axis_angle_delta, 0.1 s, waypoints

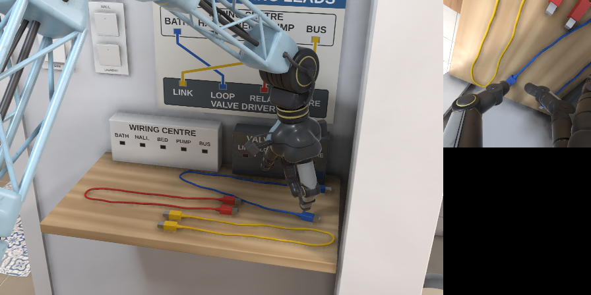R 713 -329 57, 9 -13 -99, 87 49 1, 26, tips 0 -26 176, 30 122 159, 0 24 178, -30 124 157. Camera -243 -392 626, 87 21 -44, 24 -97 1

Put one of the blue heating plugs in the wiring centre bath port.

position: -0.2 -1.0 -0.4; rotation: 0.11 0.05 -0.99 18.8; gripper: 2.6; thumb: 0.0 -0.1 0.0; index: 0.0 0.3 -0.3; middle: 0.0 0.0 0.0; ring: 0.0 0.2 -0.1
